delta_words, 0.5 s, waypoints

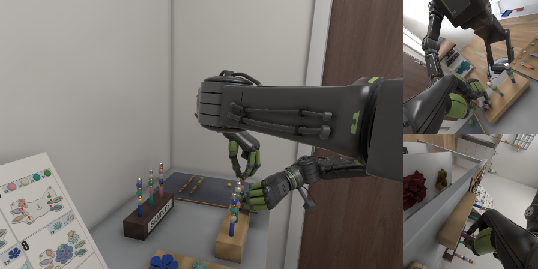R 124 334 644, -89 37 27, -29 -1 -96, 1, tips 16 35 124, 17 55 126, 7 45 62, -10 43 56, -22 41 51. L 120 249 651, 1 100 0, -86 1 50, 2, tips 14 -38 124, 24 -55 125, 6 -55 125, -10 -43 56, -22 -42 51. Base. Camera 404, 1 21 98, 100 -3 0

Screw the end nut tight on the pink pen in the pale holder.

R near 1 tipaway 0 close 1t502515495i502485494m500500500r500500500l501500500 L left 1 up 1 near 1 cw 4 tipleft 1 close 2t501489497i499507497m500505498r500500500l501501500 B500500500
